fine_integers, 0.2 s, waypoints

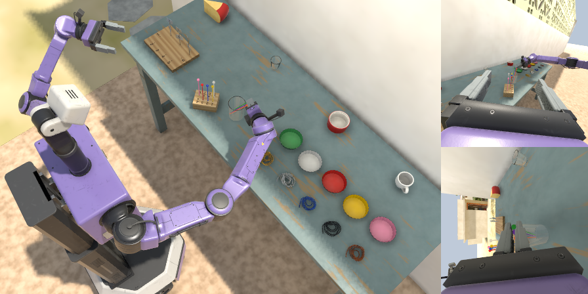R 729 3 139, 36 83 -42, 20 -51 -83, 10. L 398 430 342, 66 -75 -7, -75 -66 -6, 94. Camera 120 -680 1504, 26 38 -89, 82 -57 -1
72926,281,13889,-20474,158,-5122,996,39803,42971,34171,17774,-8721,17051,9400

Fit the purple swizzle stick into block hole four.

72989,-172,16699,-20781,310,-5384,0,39790,42960,34199,17776,-8718,17056,9400
